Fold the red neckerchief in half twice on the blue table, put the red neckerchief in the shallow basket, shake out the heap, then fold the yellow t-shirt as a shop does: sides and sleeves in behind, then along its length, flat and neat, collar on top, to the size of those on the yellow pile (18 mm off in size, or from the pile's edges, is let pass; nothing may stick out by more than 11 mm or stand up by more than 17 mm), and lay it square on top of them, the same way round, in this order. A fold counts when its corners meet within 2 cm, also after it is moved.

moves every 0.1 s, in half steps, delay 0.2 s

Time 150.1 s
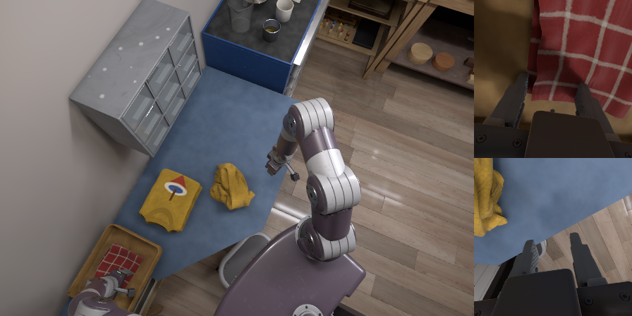C570 R541762334500600500571500571044e544635325 L385797226501600502542498591063e417678217

L501504496501500499497
L500504494
L500504494501500499494
L500504494
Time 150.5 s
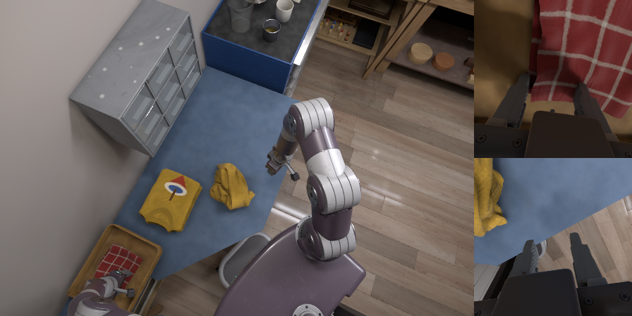C570 R541762334500600500571500571044e544635325 L385797226501600502542498591057e417679216

L501504496
hold
hold
hold
hold
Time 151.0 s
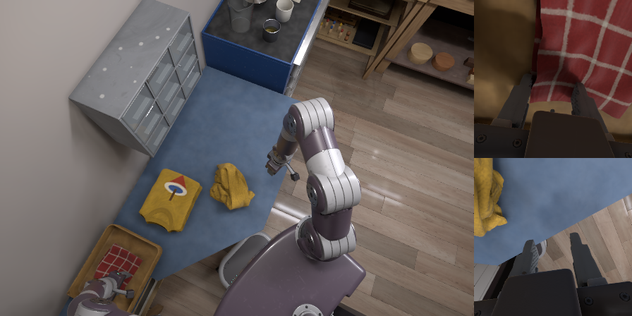C570 R541762334500600500571500571044e544635325 L385797225501600502542498591053e416679216

L501504496500500500500
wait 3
L503502497500500500503
L503498497500500500505
L503494497
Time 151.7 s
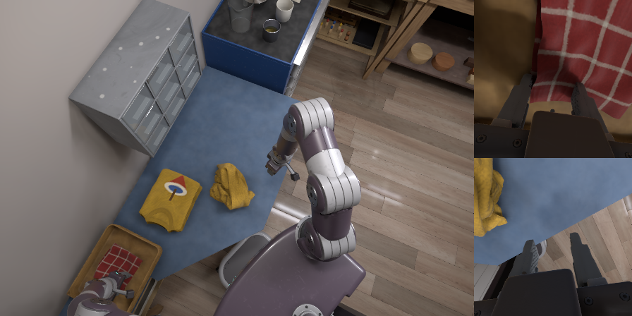C570 R541762334500600500571500571044e544635325 L385797225501600502542498591056e416679216

L500488497501500499505
L500480497500502500500
L501474496500504500508
L503468494500506500500
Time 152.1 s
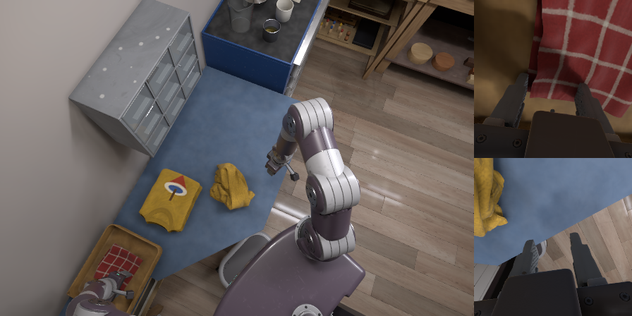C570 R541762334500600500571500571044e544635325 L384795225501600502543498590063e416676216

L503462492499508501509
L501458490499512501500
L501454490499512501509
L503456492499512499500
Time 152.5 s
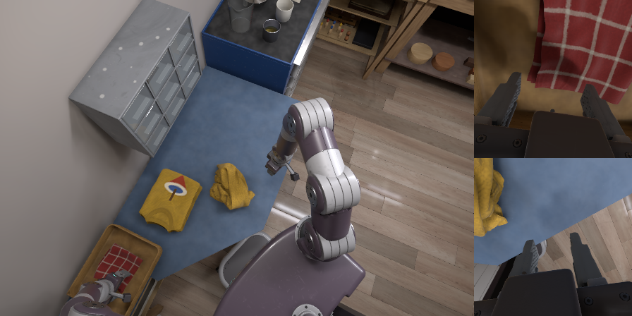C570 R541762334500600500571500571044e544635325 L385789224500600501547499588080e416668215

L504458490499512499505
L503464492499510501500
L503472494499508501500
L503484497
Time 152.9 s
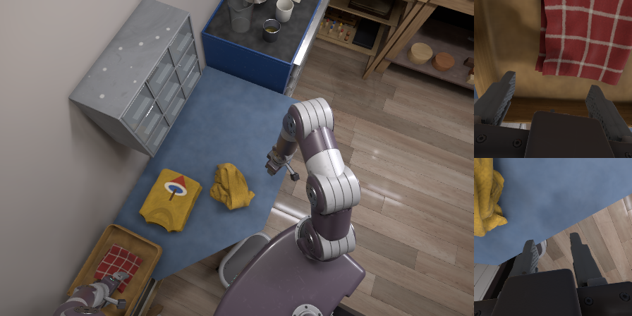C570 R541762334500600500571500571044e544635325 L385779222500600501555500583094e417660214

hold
hold
L500510500500498500476
L500520503500496500460
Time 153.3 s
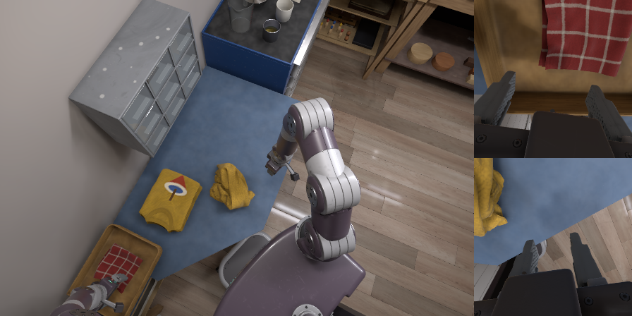C570 R541762334500600500571500571044e544635325 L385777221500600500557500582094e418658214

L499528504500494500460
L497532506500492500460
L499534504500492500465
L499532504500494500487
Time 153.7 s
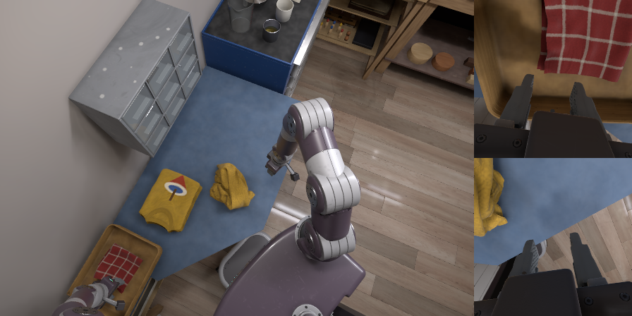C570 R541762334500600500571500571044e544635325 L385782222500600500555500584035e417664215

L499530501501496501500
L499528501501496501500
L500526500
L501524499
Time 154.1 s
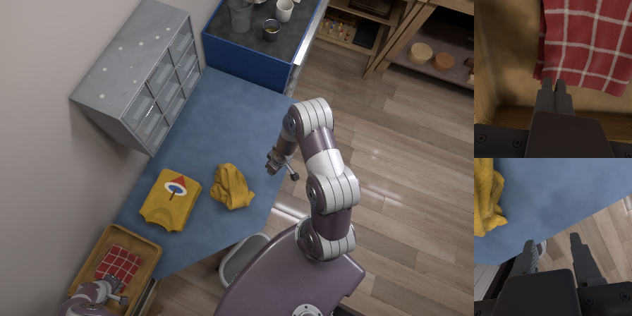C570 R541762334500600500571500571044e544635325 L384789223500600500551500586005e416672215

L501522499
L500520497
L500516497
L500510497
